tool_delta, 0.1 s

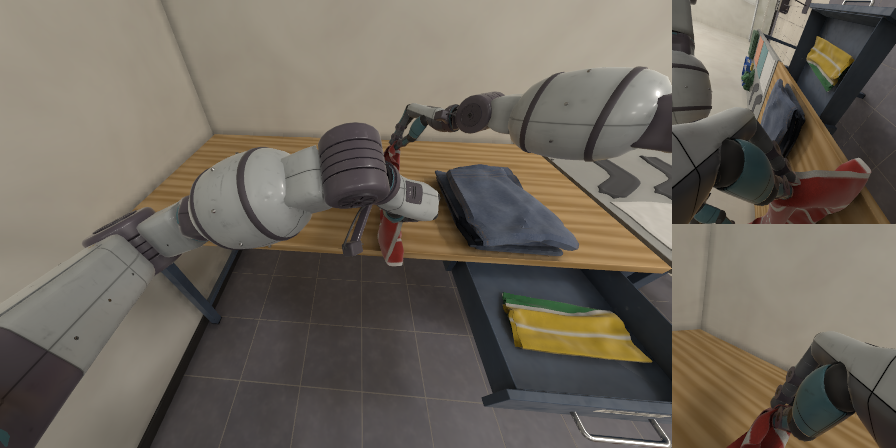R 196 324 704, -44 86 26, -21 -38 90, 0, tips 20 44 154, 31 61 154, 6 63 155. L 136 336 368, 0 78 62, -100 0 0, 0, tips 19 -52 154, 29 -65 155, 5 -64 155. Base. Head 5 45. Camera 1329, 0 71 71, 100 0 0

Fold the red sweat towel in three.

R501499503500500500500t505534486i497480491m501488494 L501504503500500500500t506468486i499522490m501510495 B500500500
